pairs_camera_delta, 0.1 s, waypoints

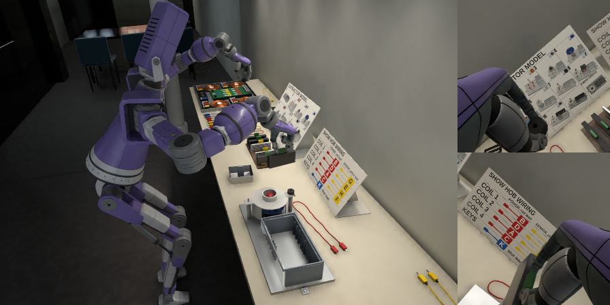R 200 -12 1207, 6 87 49, 94 -21 25, 13, tips 15 24 124, 16 60 126, 7 45 63, -10 42 56. L 81 -384 1708, 7 87 49, -100 8 0, 11, tips 15 -28 124, 15 -64 125, 7 -45 63, -10 -43 56. Base. Camera 883, -6 -87 -49

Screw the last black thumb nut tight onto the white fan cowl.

R: position x=+2 y=+11 z=+3 rotation rx=-0.2 ry=+0.0 rz=+0.1 grip=-13 thumb thumb_x=+1 thumb_y=+12 thumb_z=-3 index index_x=+2 index_y=-11 index_z=-4 middle middle_x=+0 middle_y=+0 middle_z=+0 ring ring_x=+0 ring_y=+0 ring_z=+0 | L: position x=+0 y=+0 z=+0 rotation rx=+0.0 ry=+0.2 rz=+0.4 grip=-11 thumb thumb_x=+2 thumb_y=-16 thumb_z=-5 index index_x=+3 index_y=+17 index_z=-5 middle middle_x=+0 middle_y=+0 middle_z=+0 ring ring_x=+0 ring_y=+0 ring_z=+0 | base forward=+0 left=+0 turn_left=+0.0
